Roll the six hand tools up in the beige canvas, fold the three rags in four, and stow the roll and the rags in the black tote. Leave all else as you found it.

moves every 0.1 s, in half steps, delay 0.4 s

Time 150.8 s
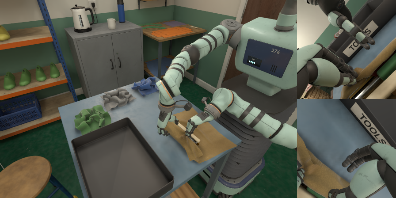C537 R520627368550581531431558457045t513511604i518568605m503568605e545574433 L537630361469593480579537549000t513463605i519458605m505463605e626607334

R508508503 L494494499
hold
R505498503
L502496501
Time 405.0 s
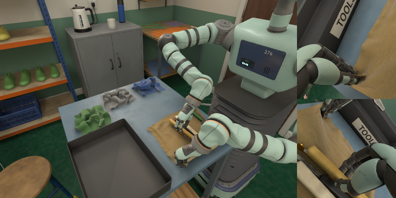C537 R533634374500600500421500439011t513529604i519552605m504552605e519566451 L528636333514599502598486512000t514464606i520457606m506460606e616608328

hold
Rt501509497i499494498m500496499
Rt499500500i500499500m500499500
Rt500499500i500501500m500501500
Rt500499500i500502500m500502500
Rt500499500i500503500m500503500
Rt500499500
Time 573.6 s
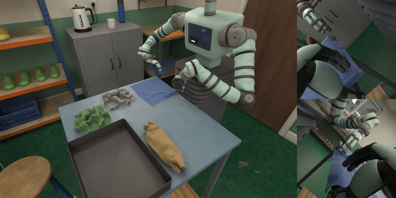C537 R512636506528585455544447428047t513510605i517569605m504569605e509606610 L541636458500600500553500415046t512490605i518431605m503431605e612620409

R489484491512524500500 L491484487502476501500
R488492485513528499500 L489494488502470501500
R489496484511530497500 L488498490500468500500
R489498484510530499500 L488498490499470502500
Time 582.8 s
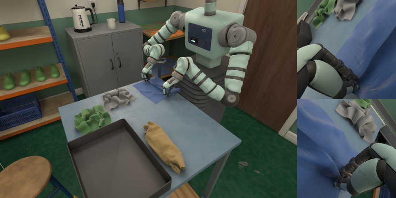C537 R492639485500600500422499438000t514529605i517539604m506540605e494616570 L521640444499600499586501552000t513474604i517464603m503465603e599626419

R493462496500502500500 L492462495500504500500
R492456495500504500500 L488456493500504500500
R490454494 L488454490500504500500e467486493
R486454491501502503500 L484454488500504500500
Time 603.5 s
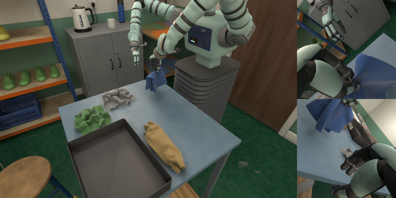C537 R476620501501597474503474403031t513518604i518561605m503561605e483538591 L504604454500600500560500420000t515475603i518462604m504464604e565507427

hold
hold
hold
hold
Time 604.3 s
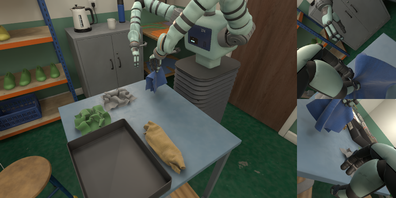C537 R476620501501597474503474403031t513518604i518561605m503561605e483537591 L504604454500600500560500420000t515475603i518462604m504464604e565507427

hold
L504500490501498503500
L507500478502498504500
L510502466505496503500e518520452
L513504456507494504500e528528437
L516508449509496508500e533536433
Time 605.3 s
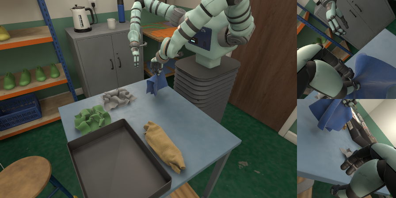C537 R476620501501597474503474403031t513518604i518561605m503561605e483537591 L506606446497600504563505422000t515475603i518462604m504464604e569510417

L527528460512498510500
L527528460512496510500
L528528459513496513500
L530528460513498513500
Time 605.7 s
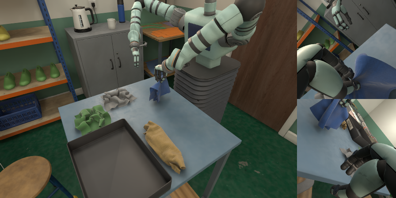C537 R476620501501597474503474403031t513518604i518561605m503561605e483537591 L510611435489599513564517425000t515475603i518462604m504464604e579520402

L530526460512498510500
L532526461510498511500
L534526460510498511500
L533524462512498510500
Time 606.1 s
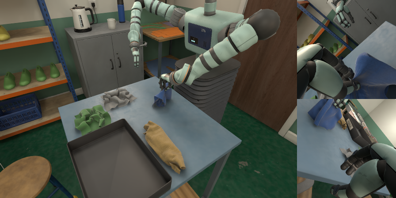C537 R476620501501597474503474403031t513518604i518561605m503561605e483537591 L516618427480595522564530429000t515475603i518462604m504464604e589532392

L533524462512496510500
L533524462510496511500
L533522462510498511500
L534520460511498509500
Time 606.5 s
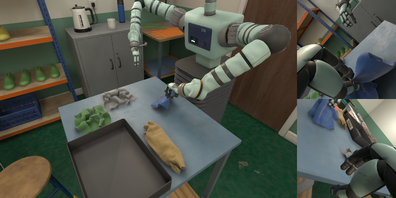C537 R476620501501597474503474403031t513518604i518561605m503561605e483537591 L522624418472591530562541433000t515475603i518462604m504464604e599542387

L533518459509498508500
L533512459506498506500
L535508459506498506500
L535508459506498506500
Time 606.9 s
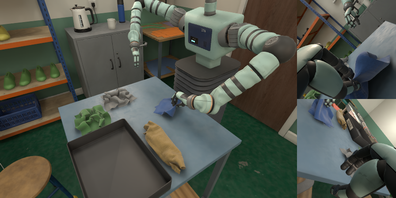C537 R476620501501597474503474403031t513518604i518561605m503561605e483537591 L529629409465586537559551438000t515475603i518462604m504464604e605550385

L535508459506500506500e503516499
L535508459506500506500e498518499
L535508459504498505500
L535508459504498505500
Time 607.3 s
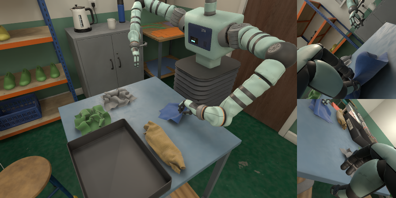C537 R476620501501597474503474403031t513518604i518561605m503561605e482537591 L537632400460582541558557442000t515475603i518462604m504464604e610555384

L535506459506498506500
L533506462506498506500
L528506466504498505500
L520504475
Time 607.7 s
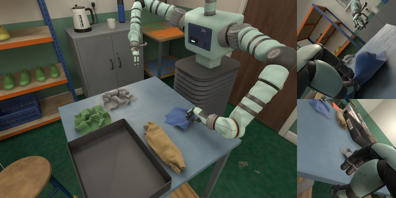C537 R476620501501597474503474403031t513518604i518561605m503561605e482538591 L544635390456578544556562445000t515475603i518462604m504464604e611558384

L515502483502500501500
hold
L503498499
hold
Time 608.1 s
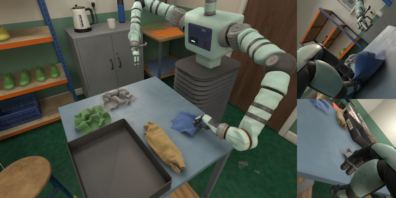C537 R476620501501597474503474403031t513518604i518561605m503561605e482537591 L551636382452575546554566448000t515475603i518462604m504464604e612564384

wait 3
L501496503
hold
L501496503
hold
hold
L501492503t501473489i497517490m501506496
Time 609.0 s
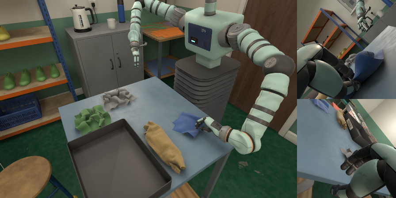C537 R476620501501597474503474403031t513518604i518561605m503561605e482537591 L552637380452574547553567448000t515475603i518462604m504464604e612566384

L501490503t500487496i500501499m500493500
L502490501t498503500i500481502m500482501
L502490501t498510501i501476501m500476502
L501490503t498513501i499477499m501481500
L501490503t499508501i499489499m500489500
Li499497500
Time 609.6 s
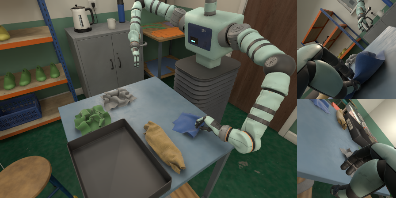C537 R476620501501597474503474403031t513518604i518561605m503561605e482537591 L552636380452574547553567448000t515474603i518461604m503462604e612565384

L502494501
L508496495
L514496490
L516496486
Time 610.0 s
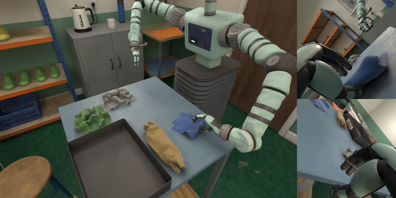C537 R476620501501597474503474403031t513518604i518561605m503561605e482537591 L552635380452574547553567448033t513484604i518437605m504439605e613564384

L516496486
L517498487
L517498487
L515496488
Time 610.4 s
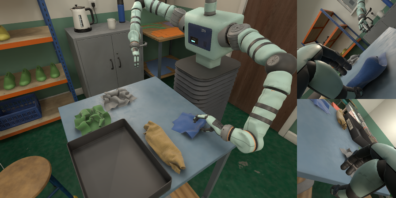C537 R476620501501597474503474403031t513518604i518561605m503561605e482537591 L553634379452574547553567448035t513485604i517437605m503437605e613564384

L514496490
L509496494
hold
hold
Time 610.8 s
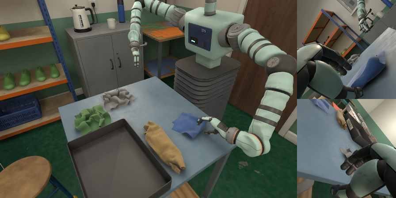C537 R476620501501597474503474403031t513518604i518561605m503561605e482537591 L557634375452574547553567448035t513484604i517437605m503437605e614565384

R498498499t500497500i500503500m500503500 L501488503498500499500t500502500i500498500m500498500
R494498494497502501500t500496500i500504500m500504500 L500476504497500498500e500474500
R491496487496504500500t500497500 L497464505494500494500t500501500
R488498485496504500500 L490454508493500493500
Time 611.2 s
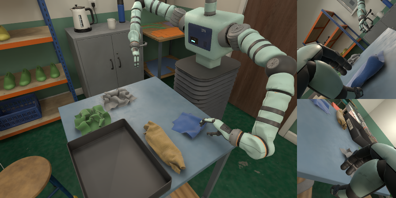C537 R476620501501597474503474403031t513518604i518561605m503561605e482537591 L559634373452574547553567448035t513484604i517437605m503437605e614566384

R486498482493504500500 L484448514493500493500
R484496480493504500500 L475450525493498493500
R482498479494502501500 L460466541494496494500
R483498478494502501500 L445482553496496495500
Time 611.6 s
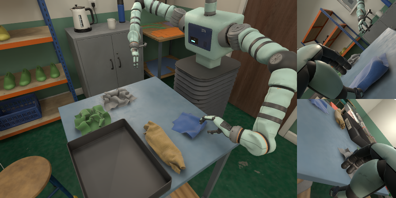C537 R475619499501596473502473404037t513515604i518564605m503564605e482539590 L558630374454577545555564447038t512486604i517435605m503435605e615561384

R483496478496502500500 L438490558498496496500
R482496479496502500500 L437492559498494496500
R484498480494502501500 L437494562498494496500
R484498480494502501500 L437494562498496499500e469494497
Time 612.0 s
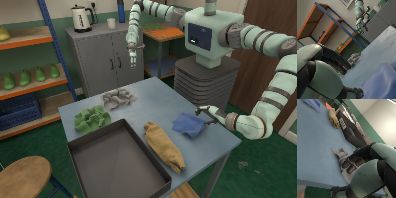C537 R471620494500595469500469405038t513514604i518565605m503565605e480543589 L552621379457581540559558444038t512486604i517435605m503435605e620551385

R484496480494502501500 L437494562498494499500e463496495
R485496479 L437494562497494498500e459496498
R484498480496502500500 L437494562497494498500
R485496479 L438494561497494498500
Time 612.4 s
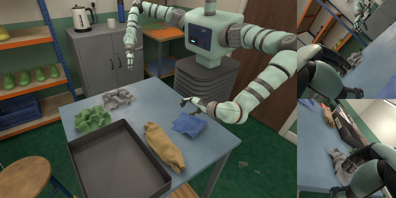C537 R467620489500594466498466406038t513514604i518565605m503565605e478546586 L538620391459584536563555446038t512486604i517435605m503435605e618548385

R485498479494500501500 L438494561498494496500
R483498478494502501500 L437496559498494496500
R482500477494502501500 L435500558497494498500
R484504473 L433502555498494499500
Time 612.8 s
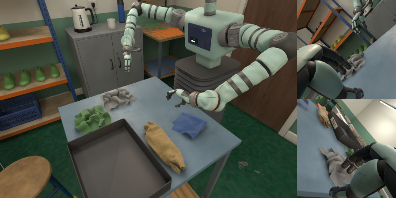C537 R463620484499593463497463407038t513514604i518565605m503565605e476549582 L524620405459585533567553447038t512486604i517435605m503435605e609547385

R481508469496502500500 L432506552498494499500
R481510467494502501500 L429508550498494499500
R481512467494502501500 L429510550498494499500
R481510467 L430510548499492502500
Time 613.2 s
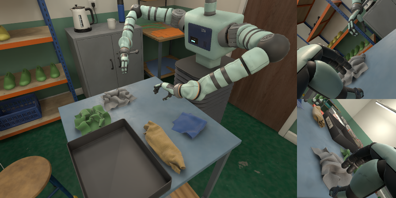C537 R459620478499591459497459409038t513514604i518565605m503565605e474552578 L509620418460587529570550449038t512486604i517435605m503435605e599549385

R483508470497502501500 L436510545499492502500
R486506473494502501500 L442508539498494499500
R489506476 L452506531498494499500
R492506483497500501500 L462502526
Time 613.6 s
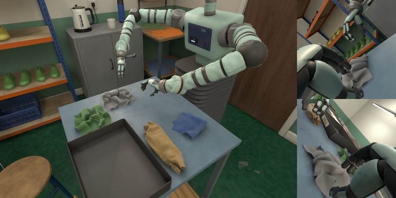C537 R454623471498590456496456410038t513514604i518565605m503565605e473558572 L493623429461588527573548452038t512486604i517435605m503435605e585555388

R494502487 L476502520
R496498491 L484500514499498502500
R500498496 L492498505
hold
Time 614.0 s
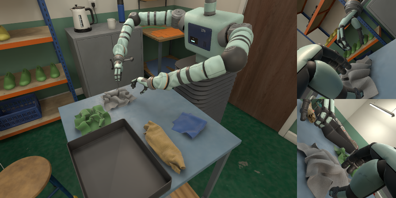C537 R451625465498589454495454411038t513514604i518565605m503565605e472562566 L480625437460588524576547455038t512486604i517435605m503435605e574562392

hold
L503498502
hold
hold
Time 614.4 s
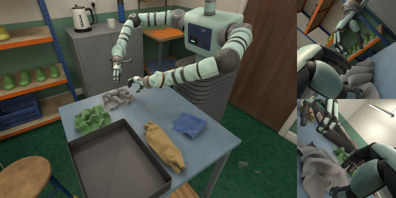C537 R449626462498588453495453412038t513514604i518565605m503565605e472563564 L475626440460588524576547455038t512486604i517435605m503435605e570564395

hold
R504494500 L504496500
hold
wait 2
R500506496497500501500 L499506502502500501500
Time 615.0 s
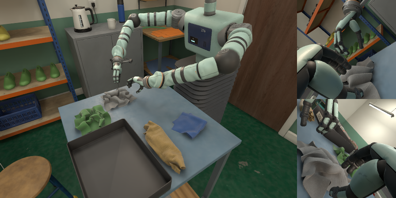C537 R449626462498588453495453412038t513514604i518565605m503565605e472563564 L475626440459588523576547455038t512486604i517435605m503435605e570565394

R499514490494500501500 L495514504502500504500
R500524486493500500500 L489522507503500507500
R498528480493502500500 L487528506505498508500
R499524483493502500500 L490524505503498507500
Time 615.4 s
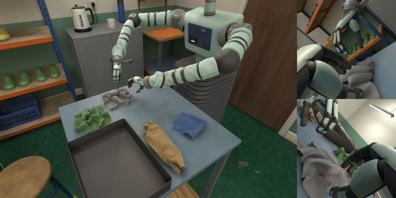C537 R449626462498588453495453412038t513514604i518565605m503565605e472563564 L475626440459588524576547455038t512486604i517435605m503435605e571565394

R502516489494500501500 L495518504502500504500
R503512495 L500514504
R503510499 L501510503501500503500
R502510501 L502508501
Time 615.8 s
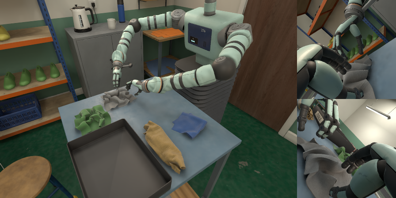C537 R449633458498586448495448415038t513514604i518565605m503565605e472574561 L472633442455586526574552457038t512486604i517435605m503435605e570575396

R502510501 L502508501
L502504501
hold
Rt500497500
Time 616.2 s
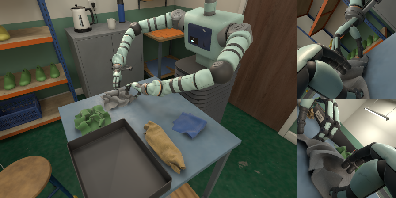C537 R449635457497585447495447415038t513514604i518565605m503565605e473577560 L471635442454585527573553458038t512486604i517435605m503435605e569577397

Lt501502500
L503500499
R510500504500494500500t500496501 L508500498500504500500
R517500506500488500500 L517498496498510499500t501503500
R526500512503482499500t501495501 L524498492499514497500t500504501
R533500516503476499500 L530498490499518497500t500505501
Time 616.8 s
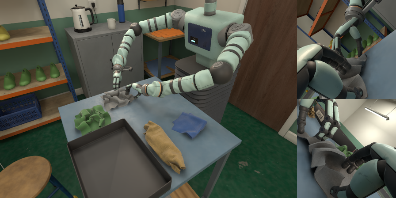C537 R449636457497585447495447415036t513516604i518565605m503565605e473578560 L472636442454585527573553457037t512484604i517435605m503435605e569579398

R534500517503474499500t502493500 L532498490498520496500e487458501
R534500517503474499500 L534500488498520496500t500505501e486462503
R534500517504474500500t502493500 L534500488499520497500t500506500
R534500517504474500500t502493501 L534500488498520499500
